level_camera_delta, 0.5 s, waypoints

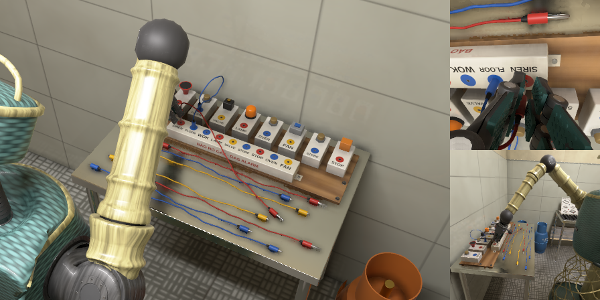R -127 1238 1340, 31 91 28, -69 1 73, 12. Base. Camera 2198, 3 72 69, 100 -4 0

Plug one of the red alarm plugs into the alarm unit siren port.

R499509500501500497488 B500500500
